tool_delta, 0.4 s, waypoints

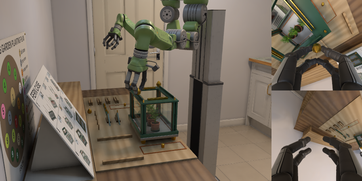R -202 222 1994, -38 77 -52, 81 0 -59, 32, tips 18 -24 146, 18 25 147, -18 24 147, -18 -24 147. L -9 310 1111, -18 98 11, -48 1 -88, 17, tips 19 16 145, 18 -17 146, -18 -4 141, -18 6 142. Base. Camera 550, 0 27 96, 100 1 0

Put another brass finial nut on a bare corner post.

R500500500500500500501i500500500m500500500r500499500 L538522496500499505485t500472485i500542474m500526482r500471480 B500500500
